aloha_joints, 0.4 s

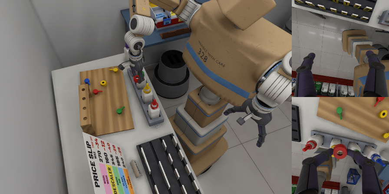R joints 129 22 -123 108 -63 29 -93, 375 -204 1076, -1 0 -100, -7 -100 0, 29, tips 0 -24 146, 0 22 146. L joints 160 44 -115 132 -79 52 -99, 248 290 1205, 0 0 -100, 0 -100 0, 126, tips 0 75 146, 0 -74 147. Torso joints 564. Base. Camera 717 364 1876, -32 -46 -83, -82 57 0
[2.794, 0.776, -2.013, 2.298, -1.383, 0.916, -1.726, 1.00, 0.000, 0.075, 0.146, 0.000, -0.074, 0.147, 2.255, 0.382, -2.146, 1.884, -1.102, 0.512, -1.629, 0.23, 0.000, -0.024, 0.146, 0.000, 0.022, 0.146, 0.564, 0.000, 0.000, 0.000]

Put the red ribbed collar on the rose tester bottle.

[2.795, 0.777, -2.013, 2.298, -1.383, 0.916, -1.726, 1.00, 0.000, 0.075, 0.146, 0.000, -0.074, 0.147, 2.238, 0.137, -2.124, 1.811, -0.980, 0.538, -2.300, 0.11, 0.000, -0.008, 0.141, 0.000, 0.000, 0.138, 0.564, 0.000, 0.000, 0.000]
